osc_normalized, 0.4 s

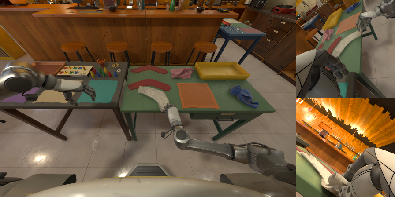R 520 -129 837, 73 8 -68, 68 8 73, 2, tips 17 40 136, 25 58 137, 6 58 137, -11 51 131. L 461 342 1000, 0 0 -100, -50 87 0, 69, tips 12 -8 134, 25 -94 135, 7 -93 135, -11 -94 131. Base. Head 0 50. Camera 130 1 1416, 64 0 -77, 0 -100 0

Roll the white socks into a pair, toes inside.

[0.051, 0.006, 0.054, -0.047, 0.396, 0.028, 1.00, 0.000, 0.007, -0.005, 0.000, -0.006, -0.003, 0.000, 0.000, 0.000, 0.000, 0.000, 0.000, 0.000, 0.000, 0.000, 0.000, 0.000, 0.000, -0.34, 0.000, 0.000, 0.000, 0.000, 0.000, 0.000, 0.000, 0.000, 0.000, 0.000, 0.000, 0.000, 0.000, 0.000, 0.000, 0.000, 0.000]
